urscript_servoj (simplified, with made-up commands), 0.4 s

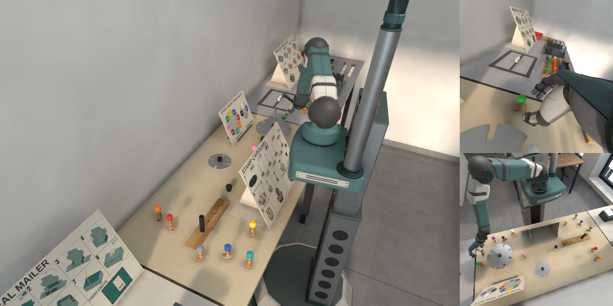R joints 75 63 96 -24 42, 258 -602 122, 45 -13 -88, -29 -96 -1, 44, tips 15 17 124, 24 76 126, 6 76 125. Torso joints 796. Base. Camera 59 1140 1139, 24 -76 -61, -95 -31 1
servoj([1.3053, 1.1028, 1.6810, -0.4251, 0.7256])
rq_move(139)
set_thumb([0.015, 0.017, 0.124])
set_index([0.024, 0.076, 0.126])
set_middle([0.006, 0.076, 0.125])
set_torso([0.796])
set_base([0.000, 0.000, 0.0000])

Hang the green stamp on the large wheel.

servoj([1.3203, 1.2116, 1.5027, -0.3637, 0.7318])
rq_move(137)
set_middle([0.006, 0.077, 0.126])
